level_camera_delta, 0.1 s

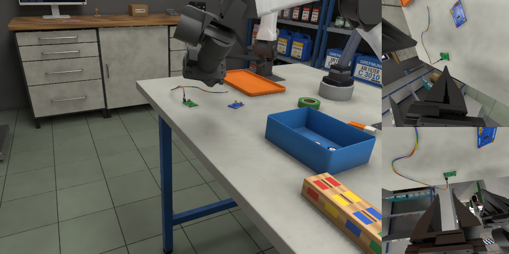R 59 227 877, -58 74 -34, 52 2 -86, 30. L 58 239 750, -26 71 65, 0 67 -74, 0. Camera 326, 1 44 90, 100 -2 0

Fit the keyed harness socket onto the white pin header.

done
